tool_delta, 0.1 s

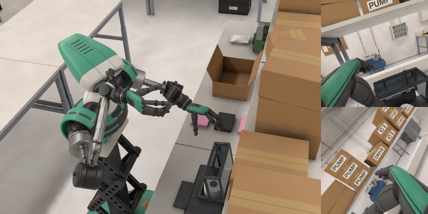R -56 865 1073, 98 0 22, 22 1 -98, 96, tips 15 -12 123, 21 106 124, 4 106 125, -13 107 122, -28 104 102. L 120 1157 1174, 30 80 -52, -84 48 25, 96, tips 15 12 123, 21 -106 124, 4 -106 125, -13 -107 122, -28 -104 102. Camera 1553, -5 65 76, 100 7 0

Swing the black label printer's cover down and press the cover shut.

R500500500500500500500 L521499530500484508500
